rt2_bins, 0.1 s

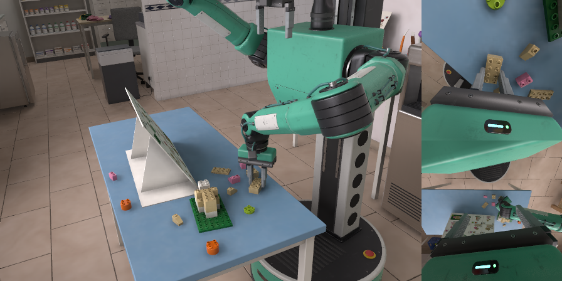R 260 -5 467, 0 0 -100, 0 100 0, 110. L 383 58 20, 0 0 -100, 51 -86 0, 31. Base. Camera 1025 807 645, -48 -76 -43, -83 56 -6

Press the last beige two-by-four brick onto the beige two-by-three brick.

0 128 128 128 128 128 128 0 128 128 128 128 128 128 255 128 128 128
